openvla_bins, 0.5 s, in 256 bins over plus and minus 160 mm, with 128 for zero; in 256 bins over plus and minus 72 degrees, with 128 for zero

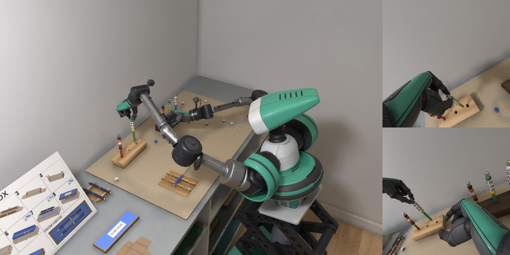R -130 -10 1658, -71 65 -28, -65 -46 61, 12, tips 16 28 124, 15 65 125, 7 44 74, -10 40 66, -21 39 60. L -283 -47 1564, 7 73 68, 87 29 -40, 1, tips 16 -35 124, 16 -57 126, 7 -45 63, -10 -42 56, -22 -41 51. Base. Camera 1092, 1 -81 -58

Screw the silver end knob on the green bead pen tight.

128 128 128 128 128 128 30 128 128 128 128 128 128 128 128 128 128 128 128 128 128 128 114 144 107 128 128 128 0 128 128 128 128 128 128 128 128 128 128 128 128 128 128 128 128 128 128
